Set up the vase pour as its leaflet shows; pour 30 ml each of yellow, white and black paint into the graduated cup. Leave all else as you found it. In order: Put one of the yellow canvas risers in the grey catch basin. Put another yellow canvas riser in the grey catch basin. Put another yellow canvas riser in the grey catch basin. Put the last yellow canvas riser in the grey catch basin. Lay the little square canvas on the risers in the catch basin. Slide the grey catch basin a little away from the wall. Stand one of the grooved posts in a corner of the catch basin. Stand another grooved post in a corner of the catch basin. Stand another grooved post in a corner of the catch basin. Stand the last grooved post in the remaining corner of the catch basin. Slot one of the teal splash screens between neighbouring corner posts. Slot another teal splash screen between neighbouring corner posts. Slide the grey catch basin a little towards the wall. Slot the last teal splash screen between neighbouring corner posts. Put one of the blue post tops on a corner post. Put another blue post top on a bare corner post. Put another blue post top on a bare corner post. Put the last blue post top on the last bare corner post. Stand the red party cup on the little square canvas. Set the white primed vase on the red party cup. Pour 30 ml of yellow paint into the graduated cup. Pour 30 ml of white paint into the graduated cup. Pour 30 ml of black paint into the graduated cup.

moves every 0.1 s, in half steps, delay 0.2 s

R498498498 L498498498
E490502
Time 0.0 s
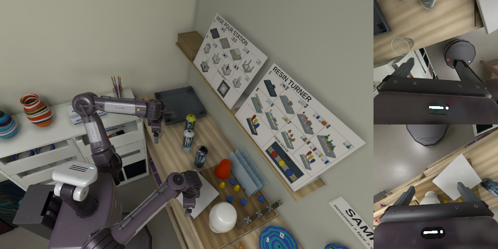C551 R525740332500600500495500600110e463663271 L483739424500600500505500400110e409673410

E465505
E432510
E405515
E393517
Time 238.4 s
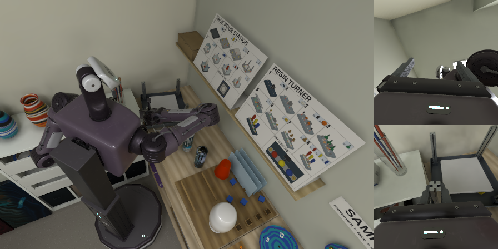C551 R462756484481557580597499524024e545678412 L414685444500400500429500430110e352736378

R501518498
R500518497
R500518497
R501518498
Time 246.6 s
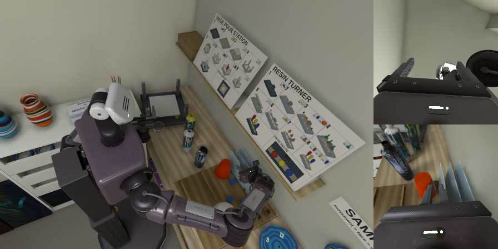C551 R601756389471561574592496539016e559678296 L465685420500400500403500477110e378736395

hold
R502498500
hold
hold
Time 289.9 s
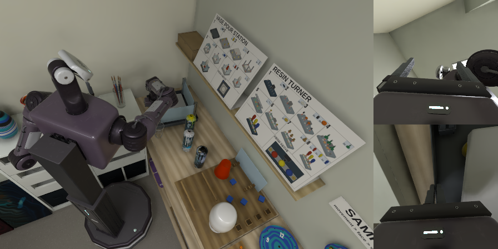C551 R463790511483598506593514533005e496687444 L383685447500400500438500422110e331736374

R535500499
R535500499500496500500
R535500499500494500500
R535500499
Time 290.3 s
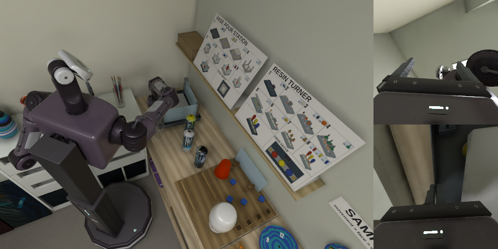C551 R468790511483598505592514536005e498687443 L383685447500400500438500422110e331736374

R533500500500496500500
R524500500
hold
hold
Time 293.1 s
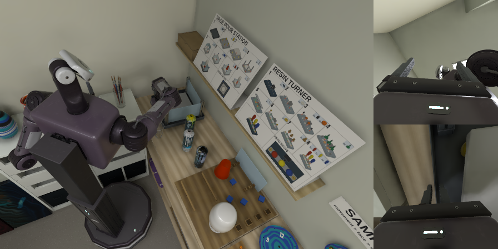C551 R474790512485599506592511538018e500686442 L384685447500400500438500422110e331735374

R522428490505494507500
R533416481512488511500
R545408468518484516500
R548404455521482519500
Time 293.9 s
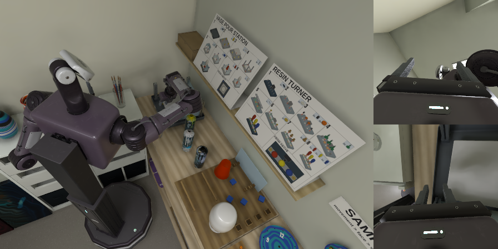C551 R486759503468593518582517555036e526670420 L384685447500400500438500422110e330735374

R528416423526480513500
R532440416529480513500
R531484423529482510500
R526522435523486507500
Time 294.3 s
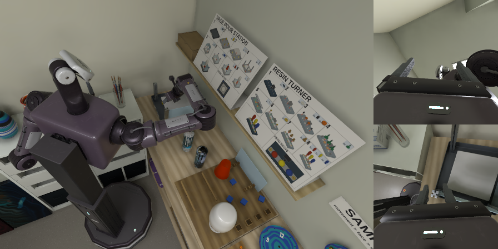C551 R493738488456584531571512569036e539667393 L384685447500400500438500422110e331735374

R516532455514490505500
R508524473509494502500
R504512487
hold
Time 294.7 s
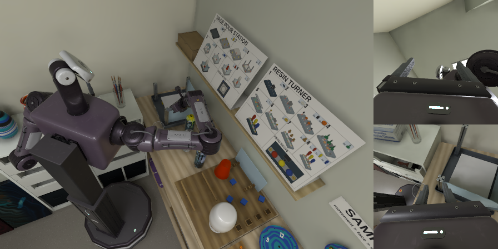C551 R499739473447575540563503578036e542674371 L384685447500400500438500422110e331736374

R497498497500500500500
hold
hold
hold
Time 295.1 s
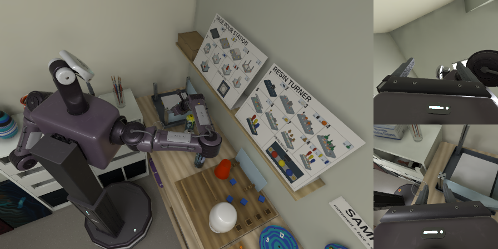C551 R500741472446574540562502579036e542675369 L384685447500400500438500422110e331736374

hold
R494498500
hold
hold
hold
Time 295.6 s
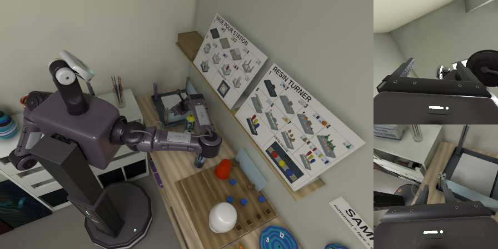C551 R499741472446574540562502579036e542675369 L384685447500400500438500422110e331736374

B499498496
B498491486
B495482472
B492474459
B490466447
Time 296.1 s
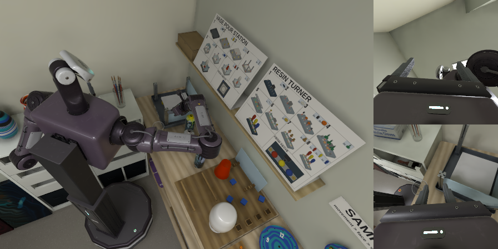C551 R501741470447574541563502577036e543675366 L386685447500400500436500423110e332736374

B488461438
B486457432
B486456430
B486457430
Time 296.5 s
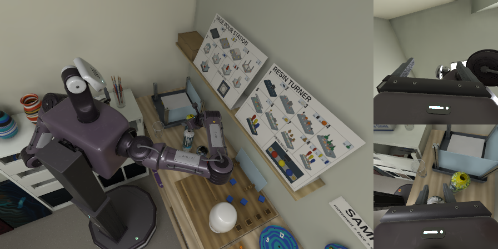C551 R527741445454574549575502567036e551675335 L409685440500400500425500434110e344735377

B487459433
B488463440
B490469450
B493476462
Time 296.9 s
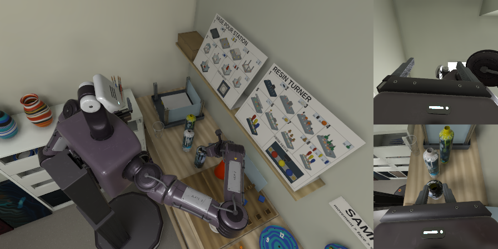C551 R555741404466574558587502549036e554675293 L439685425500400500413500451110e361736378

B496485475
B498494489
hold
hold
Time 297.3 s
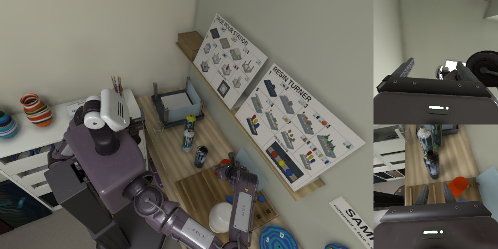C551 R566741379473574562592502538036e552675269 L453685413500400500407500462110e371736376

hold
hold
hold
hold
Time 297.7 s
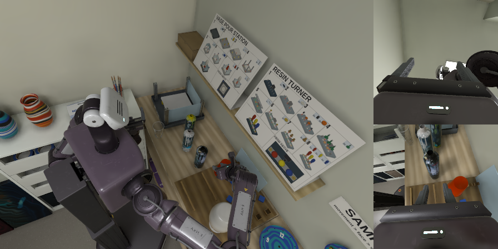C551 R565741380473574561593502538036e552675268 L453685415500400500407500463110e371736376

hold
hold
R506508493509508496500
R520522482518516492500
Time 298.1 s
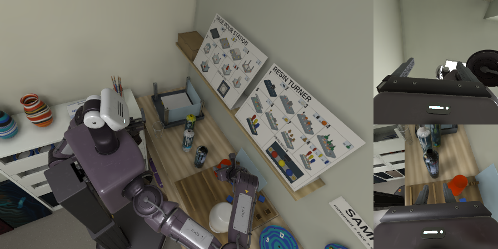C551 R566741378473574562593502538036e552675268 L453685414500400500407500463110e371736377

R546536475529520490500
R570544478537522492500
R595546494536514494500
R609540515529504496500
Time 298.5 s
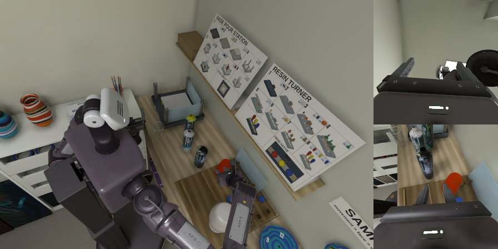C551 R571746376483566573596493528036e546679261 L453685414500400500407500463110e371736377

R614534531523496499500
R610528538516490499500
R600518546507484497500
R589508554497482495500
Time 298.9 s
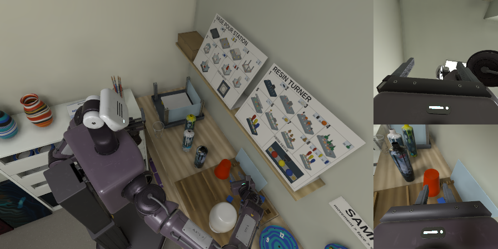C551 R595755377488548587597485521036e553682269 L453685414500400500407500463110e371736376

R573494561487482493500
R554486563477480491500
R536484553477484491500
R519492535483490492500
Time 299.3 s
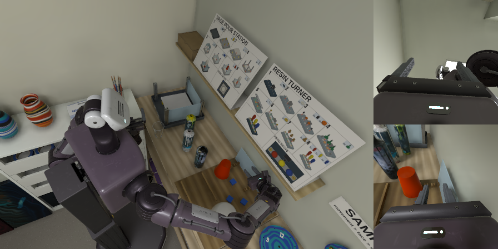C551 R615758388478550584593483534036e563686296 L453685414500400500407500463110e371735376

R507498514
L497498495
hold
hold
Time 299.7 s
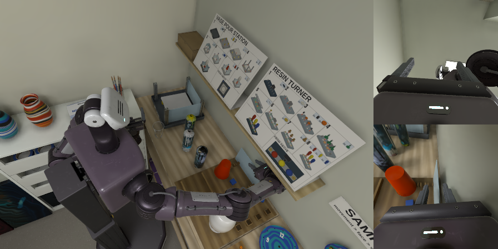C551 R621757396474561575588484544036e564685313 L453685414500400500407500463110e370735377

hold
hold
hold
R500514500498498502500
R500530498
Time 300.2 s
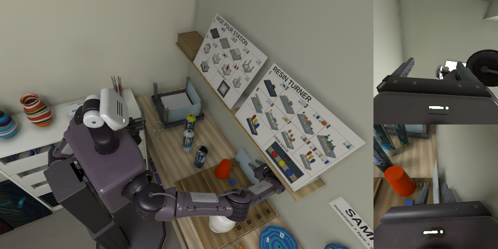C551 R621757396475561575588483543036e564685313 L453685414500400500407500463110e371736377

R500538500
R500532502
R498520502501498504464
hold
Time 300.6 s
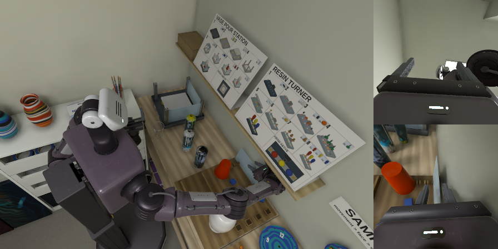C551 R621761396475562575588483543036e564689316 L453685414500400500407500463110e371736377

hold
hold
hold
hold
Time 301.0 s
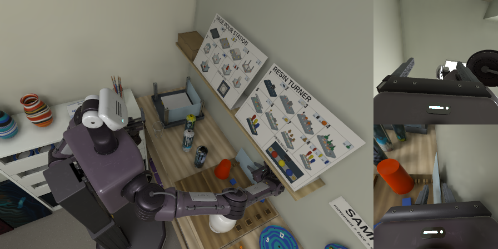C551 R622763396476561575589483543031e564691316 L453685414500400500407500463110e371736377

hold
hold
hold
hold
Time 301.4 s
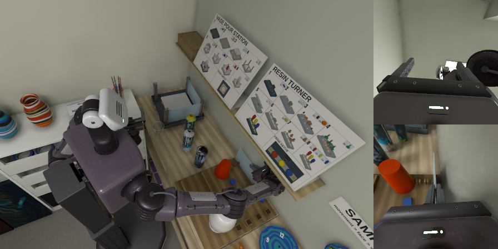C551 R621764396474561575589484543004e563691317 L453685414500400500407500463110e371736377

R501484504
R503466505
R503452505
R503444505
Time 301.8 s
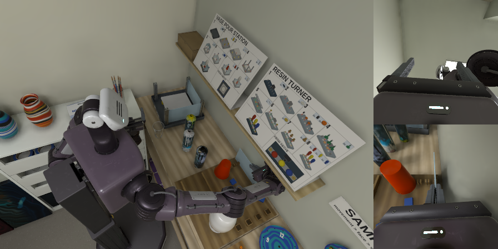C551 R621763396473561574589487544003e563691317 L453685414500400500407500463110e371736377

R503460503
R502482502501498494500
R495490497500508498500
R484488488500520502500
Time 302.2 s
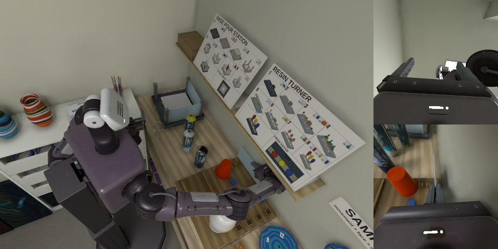C551 R621757396473561575589486543003e564686314 L453685413500400500407500463110e370735377

R466488476501534506500
R455484470503544507500
R452478467501548506500
R453474469500552508500
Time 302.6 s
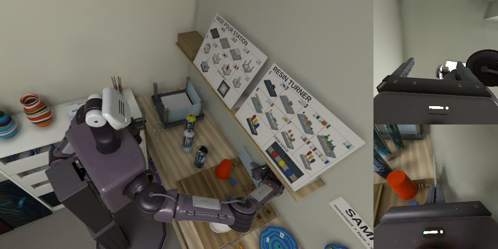C551 R618756394484560578595487529003e564680300 L454685414500400500407500463110e370735377

R460464475502552509500
R468454477502552509500
R476440476500554508500
R482426478499554506500
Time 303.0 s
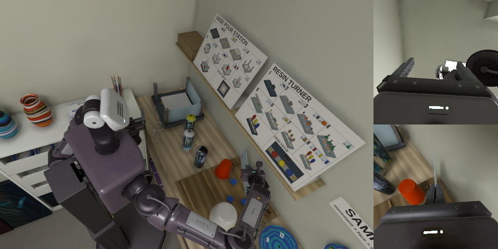C551 R609750387512559579599493490002e556678276 L453685413500400500407500463110e371736377

R488412479499554504500
R492406482499554504500
R490404481497552505500
R484408480497552503500
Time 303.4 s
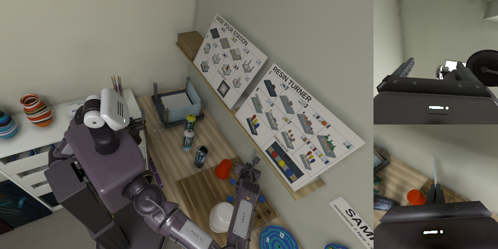C551 R606734381541561568587498450002e550677265 L453685414500400500407500463110e371736377

R474422480494546501500
R466440478492538498500e526452551
R465460482492528498500e519454543
R470476485492518498500
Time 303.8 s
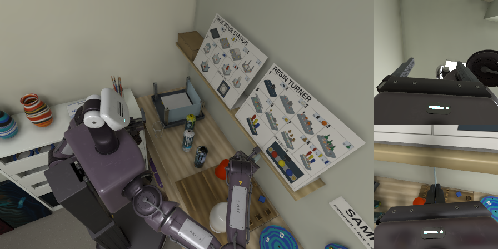C551 R602715376561563547562498422002e552672269 L453685414500400500407500463110e371736377

R483490492
R494496499498502500500
hold
hold
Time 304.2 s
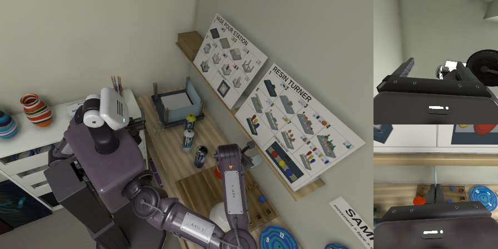C551 R597709373568564534550494413002e555665276 L453685414500400500407500463110e371736377

R496498499
B501502504
B502504513
R495498503 B504508524
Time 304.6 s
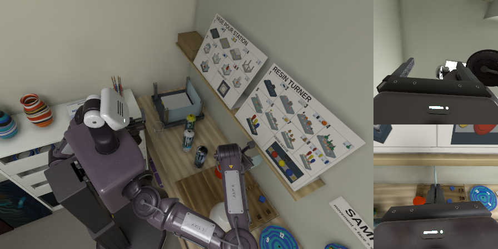C551 R597709373568564534550493413002e555665276 L453685414500400500407500463110e371736377

B505511534
B507515542
B508517550
B509520558
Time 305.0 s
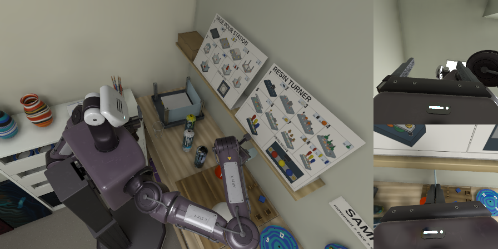C551 R594710387566564539555494417002e559665288 L448685417500400500410500457110e368736375

B510522564
B510524569
B510525573
B511526577
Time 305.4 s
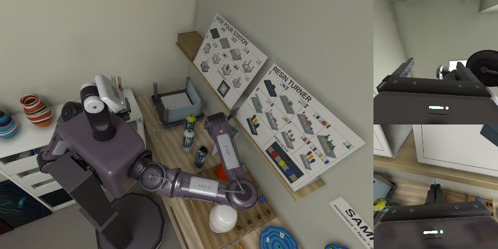C551 R580710422558564550569493428002e563665319 L431685427500400500419500442110e360735371

B512527579
B512527579
B511527577
B511526575
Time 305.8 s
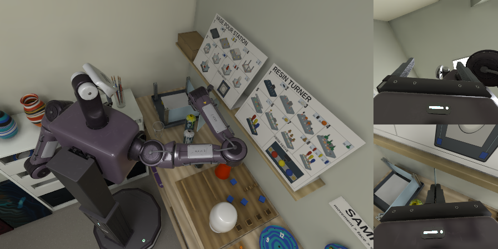C551 R553710465545564562584493446002e561665360 L407685434500400500435500424110e351735363

R496496496501500499500 B510525571
B510523566
B509520560
B508518554
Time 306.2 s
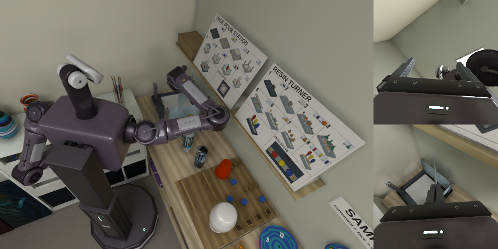C551 R517710500530564571594493467002e549665399 L382685436500400500454500411110e343735354

R502498496 B507515546
B506512537
B504509527
B503506518
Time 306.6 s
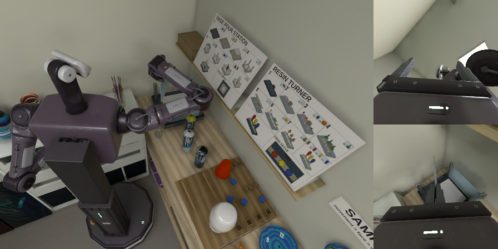C551 R486710519517564575598493483002e535665425 L363685434500400500470500405110e340735346

B501503508
hold
hold
hold
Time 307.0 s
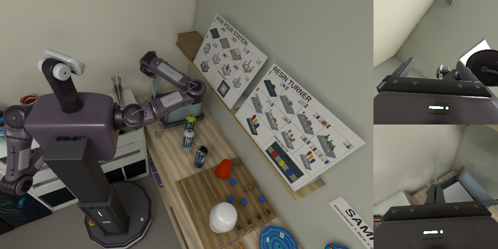C551 R474709524513564576599493489002e528665434 L357685432500400500476500403110e339735343

hold
hold
hold
hold
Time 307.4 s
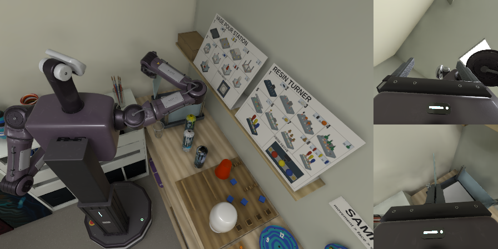C551 R475709524513564576599493489002e529665433 L358685432500400500475500403110e339736343

hold
R500496504500510500500
R500494515500522500500e466466546
R502494530500536500500e441442565
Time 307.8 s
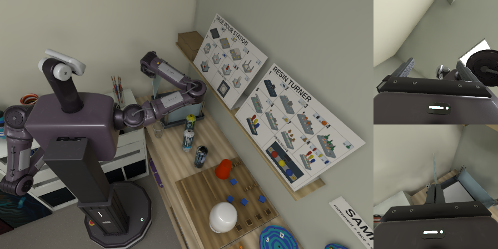C551 R475710524513564576599493489002e529665433 L357685432500400500476500403110e339736343

R509494540501548502500e416420572
R518500547503554501500e401418568
R531504550503556501500e392434563
R541510554503556501500e392458558
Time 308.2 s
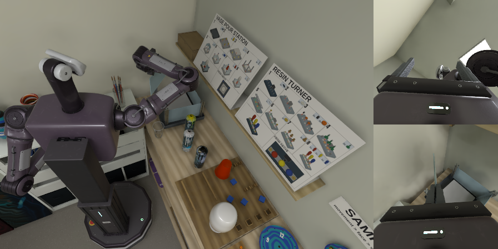C551 R476709531531565570593494464002e516653446 L358685432500400500476500403110e339736343

R547514556503556501500e394484558
R549518557503554503500e401510557
R554520557503552503500e406532555
R558518551503544503500e423546547
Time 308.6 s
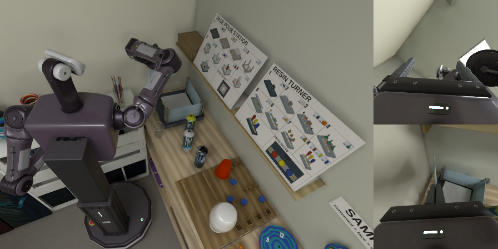C551 R485712543557564551569496428002e493643459 L357685432500400500476500403110e339735343

R556516543504534505500e440554537
R542520525502520504500
R523522507501508502500
R508516499
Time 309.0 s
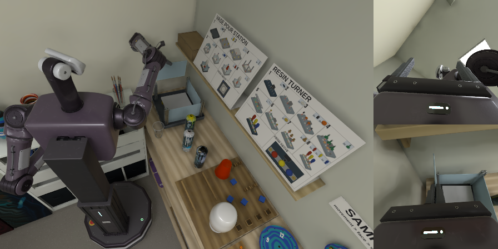C551 R497715556570565531541500409002e476652469 L357685432500400500476500403110e339735343

R503506497500502500500
hold
hold
hold
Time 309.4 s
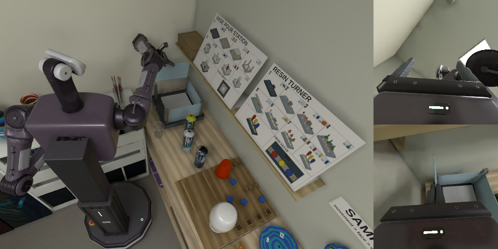C551 R500719557571565528537500407002e474656471 L357685432500400500476500403110e338735343

hold
hold
hold
hold
R500496496
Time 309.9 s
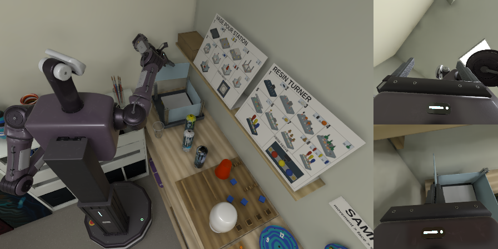C551 R500719557571565528537500407002e474656471 L357685432500400500476500403110e339735343

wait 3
R498498496502498495500
R499500498503498492500
hold
hold
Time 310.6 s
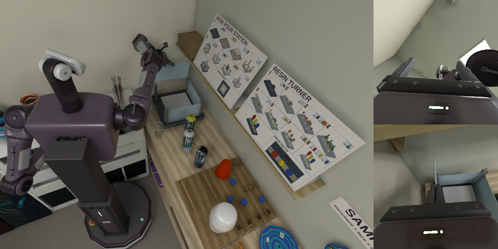C551 R500719557571564529537500407002e474656471 L357685432500400500476500403110e339735343

hold
hold
R500502496
R500506496
R500510496
